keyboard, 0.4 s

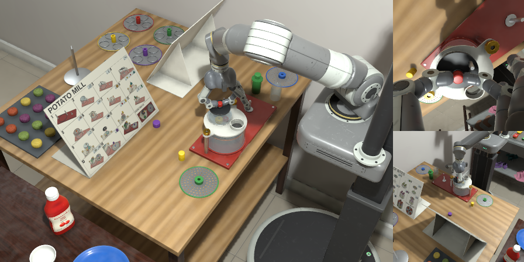R 88 1214 1301, 4 100 -1, 98 -4 22, 13, tips 0 -20 155, 30 95 175, 0 16 157, -30 95 176. Camera 1373, 0 72 69, 100 0 0

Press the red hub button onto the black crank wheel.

> r11 x13
